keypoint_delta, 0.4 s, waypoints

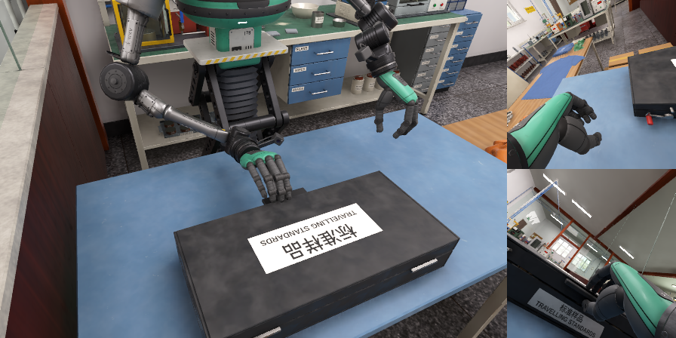R 64 467 510, 34 52 -79, 21 -86 -47, 20, tips 14 29 125, 21 64 125, 4 64 125, -13 65 121, -27 67 109. L 338 412 697, -11 98 -17, -81 1 58, 26, tips 15 -26 124, 21 -67 126, 4 -67 125, -13 -67 122, -28 -69 109. Base. Camera 546, 0 61 79, 100 -1 0

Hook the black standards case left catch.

R500501500501497499499505503t500500500i500498499m500497499r500500500l500500500 L485508498488494476507497491t500500500i500499500m500500500r500500500l500501500 B500500500
